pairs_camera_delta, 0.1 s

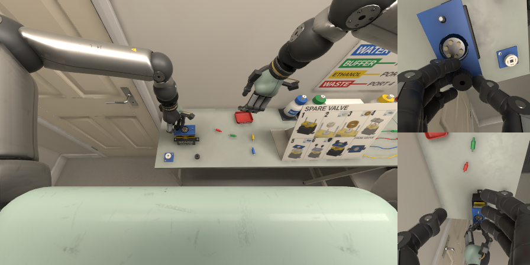R 176 -119 488, -24 30 92, -3 95 -32, 44, tips 0 -32 145, 23 30 146, 0 30 146, -23 30 146. L -109 -27 637, 0 50 87, -37 80 -46, 23, tips 0 19 145, 23 -13 145, 0 -22 148, -23 -14 146. Base. Head 0 60. Camera 679, 0 -50 -87

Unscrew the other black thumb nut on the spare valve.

R: position x=+0 y=+0 z=+0 grip=+1 thumb thumb_x=+0 thumb_y=+0 thumb_z=+0 index index_x=+0 index_y=+0 index_z=+0 middle middle_x=+0 middle_y=+0 middle_z=+0 ring ring_x=+0 ring_y=+0 ring_z=+0 | L: position x=+0 y=+0 z=+0 rotation rx=-0.1 ry=+7.9 rz=+14.1 grip=+1 thumb thumb_x=+0 thumb_y=+1 thumb_z=+0 index index_x=+0 index_y=-2 index_z=+0 middle middle_x=+0 middle_y=+0 middle_z=+0 ring ring_x=+0 ring_y=-2 ring_z=+0 | head pan=-0.1 tilt=-0.1
